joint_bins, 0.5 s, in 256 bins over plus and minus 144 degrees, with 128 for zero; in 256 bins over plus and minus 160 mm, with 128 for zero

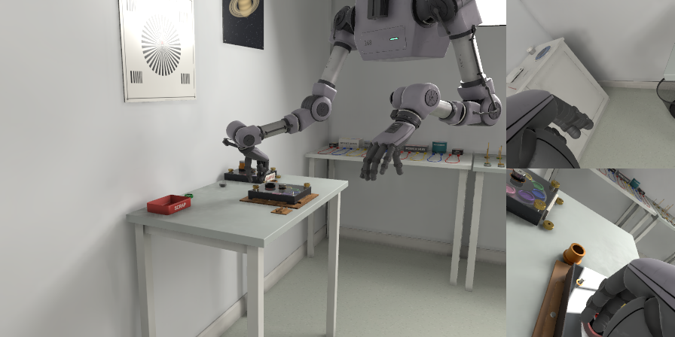R joints 18 3 60 -11 -112 158, 375 -360 84, 0 -1 -100, -95 -33 0, 33, tips 15 23 124, 23 71 125, 5 71 125, -11 40 66, -27 38 59. L joints -30 4 133 2 -66 3, 310 280 215, 0 0 -100, -100 0 0, 96, tips 15 12 123, 26 -105 124, 5 -107 125, -16 -106 122, -40 -102 103. Torso joints 677. Base. Camera 1091 1107 434, -43 -88 -19, -90 44 0

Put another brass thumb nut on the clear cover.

128 128 128 128 128 128 88 128 128 128 128 128 128 128 128 128 128 128 128 128 128 128 128 128 128 128 128 128 255 128 128 128 128 128 128 128 128 128 128 128 128 128 128 128 128 102 99 128
